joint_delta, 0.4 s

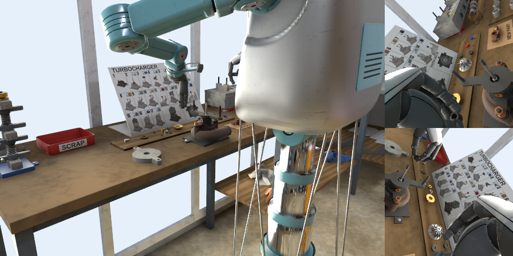R joints 19 46 -20 123 57 -76 -5, 404 -216 202, 0 0 -100, 71 70 0, 11, tips 15 29 124, 15 65 125, 6 44 75. L joints 71 40 -96 110 46 -46 36, 430 77 147, 0 1 -100, -67 74 0, 9, tips 15 -34 124, 24 -57 126, 7 -58 125. Torso joints 455. Base. Camera -413 838 406, 69 -66 -30, -69 -72 0

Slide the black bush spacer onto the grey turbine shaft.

R500500500500499500500501t500501500i500499500m500500499 L499388538577416314695491t500495498i499504499m500502499 B500500500
